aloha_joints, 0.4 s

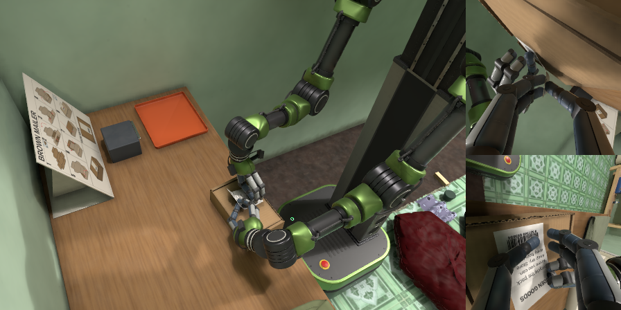R joints -18 16 91 -2 -107 -85, 521 6 86, -14 60 -79, -17 77 62, 11, tips 0 -14 145, 12 14 147, -12 14 147. L joints 1 21 67 54 -73 -154, 580 23 99, -32 -90 -30, 83 -11 -54, 0, tips 0 10 145, 12 -4 146, -12 -4 146. Torso joints 652. Base. Camera 915 513 1019, -34 -56 -76, -88 46 5
[0.022, 0.364, 1.169, 0.935, -1.267, -2.696, 0.00, 0.000, 0.010, 0.145, 0.012, -0.004, 0.146, -0.012, -0.004, 0.146, -0.311, 0.283, 1.581, -0.036, -1.869, -1.489, 0.09, 0.000, -0.014, 0.145, 0.012, 0.014, 0.147, -0.012, 0.014, 0.147, 0.652, 0.000, 0.000, 0.000]

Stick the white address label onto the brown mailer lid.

[0.023, 0.369, 1.159, 0.937, -1.268, -2.697, 0.00, 0.000, 0.006, 0.143, 0.012, -0.001, 0.145, -0.012, 0.001, 0.144, -0.311, 0.280, 1.558, -0.036, -1.843, -1.487, 0.10, 0.000, -0.016, 0.146, 0.012, 0.015, 0.147, -0.012, 0.014, 0.147, 0.651, 0.000, 0.000, 0.000]
